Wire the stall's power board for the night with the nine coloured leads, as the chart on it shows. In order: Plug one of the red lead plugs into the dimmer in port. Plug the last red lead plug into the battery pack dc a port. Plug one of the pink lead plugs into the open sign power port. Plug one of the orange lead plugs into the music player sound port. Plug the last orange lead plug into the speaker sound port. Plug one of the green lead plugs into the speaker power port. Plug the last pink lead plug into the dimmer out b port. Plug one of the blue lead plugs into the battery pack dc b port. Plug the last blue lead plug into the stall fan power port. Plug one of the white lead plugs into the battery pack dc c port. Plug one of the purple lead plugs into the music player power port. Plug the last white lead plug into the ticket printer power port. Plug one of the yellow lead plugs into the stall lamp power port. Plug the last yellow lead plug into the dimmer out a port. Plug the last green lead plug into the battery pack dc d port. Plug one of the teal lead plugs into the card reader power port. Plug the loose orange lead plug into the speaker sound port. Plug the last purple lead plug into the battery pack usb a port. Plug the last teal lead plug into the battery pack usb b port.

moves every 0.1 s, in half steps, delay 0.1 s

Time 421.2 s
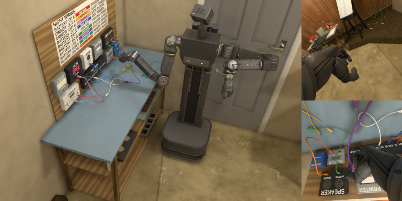C540 R452787736461494592451586484006t516525591i515550592m506538552r492537547l481536543e537811685 L626767581486599500498500600012t514478591i514443591m505464562r492466556l482467550e705729625

R447614592518494445500e451498528
R444608587516494451500
R440598579513496458500
R439586567510496465500
R439572557508496472500
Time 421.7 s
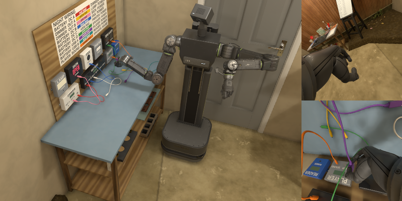C540 R441810755456497590486599496006t516525591i515550592m506538552r492537547l481536543e528810691 L625767581486599500498500600012t514478591i514443591m505464562r492466556l482467550e705729625

R445558545506496480500
R451546536503498487500
R463534527502498491500
R474522520501498494500
R484514512t503526482i506476482
